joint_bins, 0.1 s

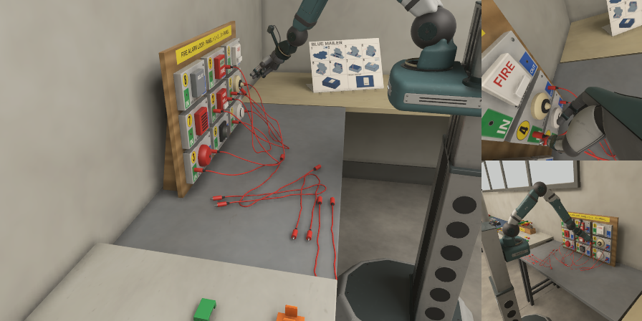R joints 18 38 112 -14 96, 661 -161 1077, 75 39 -54, 9 -87 -49, 12, tips 15 28 125, 15 66 126, 7 44 74. Torso joints 796. Base. Camera 155 1236 1442, 34 -83 -45, -93 -36 -4

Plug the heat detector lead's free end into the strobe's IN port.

128 135 137 91 123 33 128 128 128 128 128 128 128 128 128 128 128 128 128
